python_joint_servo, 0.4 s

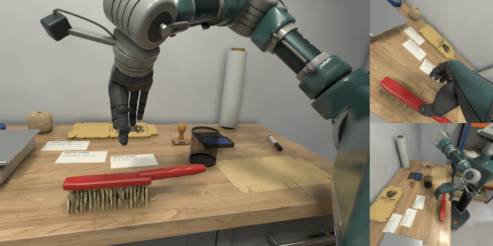R joints 129 10 -105 104 -85 98 -55, 471 46 154, 1 -1 -100, 77 -64 1, 68, tips 15 5 125, 21 88 125, 4 88 125, -12 89 122, -28 91 109. Torso joints 617. Camera 166 353 296, 46 -84 -28, -87 -50 8
arm.servo_j([2.245, 0.178, -1.833, 1.813, -1.481, 1.714, -0.952])
arm.gripper.move(0.068)
arm.move_thumb(0.015, 0.005, 0.125)
arm.move_index(0.021, 0.088, 0.125)
arm.move_middle(0.004, 0.088, 0.125)
arm.move_ring(-0.012, 0.089, 0.122)
arm.move_little(-0.028, 0.091, 0.109)
torso.move(0.617)

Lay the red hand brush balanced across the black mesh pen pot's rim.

arm.servo_j([2.202, 0.129, -1.876, 1.818, -1.478, 1.704, -0.818])
arm.move_thumb(0.015, 0.005, 0.124)
arm.move_middle(0.004, 0.089, 0.125)
arm.move_little(-0.027, 0.091, 0.109)
